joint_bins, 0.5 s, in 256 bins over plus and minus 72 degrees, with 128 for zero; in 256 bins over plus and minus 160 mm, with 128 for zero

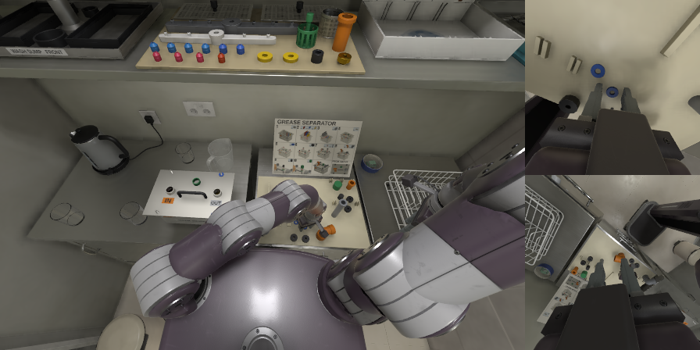R joints 53 -7 23 123 0 40 78, 216 -399 358, 0 0 -100, -75 66 0, 31. L joints -53 81 16 55 0 28 73, 343 -187 -10, 0 0 -100, 34 -94 0, 36. Torso joints 943. Base. Camera 11 0 906, 56 2 -83, 3 -100 0

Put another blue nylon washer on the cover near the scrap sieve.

128 128 128 128 128 128 128 85 128 127 128 129 128 128 128 1 128 128 128 128
